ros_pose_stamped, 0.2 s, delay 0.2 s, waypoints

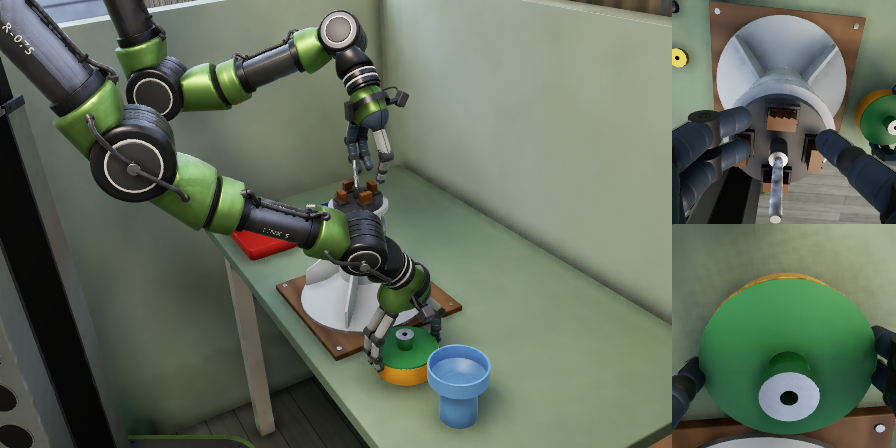R 570 -38 44, 0 0 -100, -85 -53 0, 100, tips 0 -57 145, 12 59 147, -12 59 147. L 517 178 273, 0 0 -100, 53 -85 0, 42, tips 0 30 145, 12 -29 146, -12 -29 147. Base. Camera 580 -921 759, -11 87 -47, 99 8 -8
right_pose: {position: {x: 0.5697, y: -0.0379, z: 0.0437}, orientation: {x: -0.874, y: 0.486, z: -0.001, w: 0.000}}
right_gripper: {position: 0.0996}
right_thumb: {thumb_x: 0.0000, thumb_y: -0.0573, thumb_z: 0.1453}
right_index: {index_x: 0.0115, index_y: 0.0594, index_z: 0.1469}
right_middle: {middle_x: -0.0115, middle_y: 0.0594, middle_z: 0.1469}
left_pose: {position: {x: 0.5169, y: 0.1782, z: 0.2734}, orientation: {x: 0.961, y: 0.277, z: 0.000, w: 0.000}}
left_gripper: {position: 0.0420}
left_thumb: {thumb_x: 0.0000, thumb_y: 0.0298, thumb_z: 0.1453}
left_index: {index_x: 0.0115, index_y: -0.0292, index_z: 0.1464}
left_middle: {middle_x: -0.0115, middle_y: -0.0294, middle_z: 0.1465}
base: {forward: 0.0000, left: 0.0000, turn_left: 0.000}

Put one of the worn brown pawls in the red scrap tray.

right_pose: {position: {x: 0.5704, y: -0.0362, z: 0.0441}, orientation: {x: -0.874, y: 0.486, z: 0.001, w: 0.003}}
right_gripper: {position: 0.0846}
right_thumb: {thumb_x: 0.0000, thumb_y: -0.0385, thumb_z: 0.1458}
right_index: {index_x: 0.0115, index_y: 0.0436, index_z: 0.1479}
right_middle: {middle_x: -0.0115, middle_y: 0.0434, middle_z: 0.1480}
left_pose: {position: {x: 0.5169, y: 0.1778, z: 0.2734}, orientation: {x: 0.960, y: 0.279, z: -0.003, w: -0.001}}
left_gripper: {position: 0.0428}
left_thumb: {thumb_x: 0.0000, thumb_y: 0.0292, thumb_z: 0.1452}
left_index: {index_x: 0.0115, index_y: -0.0290, index_z: 0.1464}
left_middle: {middle_x: -0.0115, middle_y: -0.0298, middle_z: 0.1467}
base: {forward: -0.0001, left: 0.0002, turn_left: 0.000}
